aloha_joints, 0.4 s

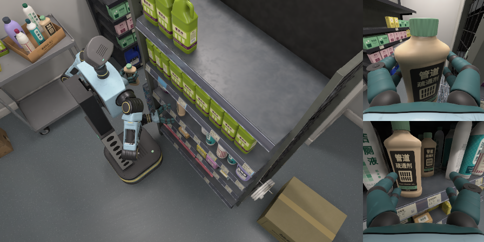R joints -42 30 -38 121 78 75 19, 304 -242 95, 90 -43 0, -43 -90 0, 100, tips 18 -58 131, 19 58 131, -19 58 131, -19 -58 131. L joints -45 31 -44 128 73 74 13, 285 198 135, 94 35 0, 35 -94 0, 79, tips 19 48 131, 19 -47 131, -19 -47 131, -19 47 131. Torso joints 730. Base. Camera -176 -1018 1655, 28 39 -88, 77 -63 -3
[-0.777, 0.541, -0.771, 2.235, 1.276, 1.300, 0.226, 0.70, 0.019, 0.048, 0.131, 0.019, -0.047, 0.131, -0.019, -0.047, 0.131, -0.019, 0.047, 0.131, -0.729, 0.524, -0.657, 2.104, 1.364, 1.305, 0.339, 0.89, 0.018, -0.058, 0.131, 0.019, 0.058, 0.131, -0.019, 0.058, 0.131, -0.019, -0.058, 0.131, 0.730, 0.000, 0.000, 0.000]

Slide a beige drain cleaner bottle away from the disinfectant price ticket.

[-0.779, 0.542, -0.771, 2.239, 1.275, 1.299, 0.224, 0.57, 0.019, 0.020, 0.129, 0.018, -0.009, 0.126, -0.020, -0.009, 0.126, -0.020, 0.010, 0.125, -0.631, 0.301, -0.789, 1.993, 1.270, 1.375, 0.222, 0.89, 0.018, -0.058, 0.131, 0.019, 0.058, 0.131, -0.019, 0.058, 0.131, -0.019, -0.058, 0.131, 0.730, 0.000, 0.000, 0.000]
